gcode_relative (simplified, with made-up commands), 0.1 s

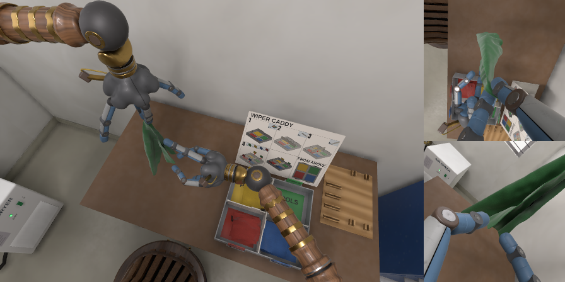R 522 -52 348, -1 97 -23, 100 1 0, 28, tips 0 -24 179, 143 0 160, 0 24 179, -146 0 157. L 556 43 548, 0 0 -100, 57 82 0, 0, tips 0 7 182, 125 0 172, -3 -12 184, -127 0 172. Base. Camera 257 -259 1090, 45 15 -88, 31 -95 0

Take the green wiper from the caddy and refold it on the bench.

T1 G91 G1 X0.5 Y4.8 Z-0.7 A0.0 B0.0 C0.0 S27.4
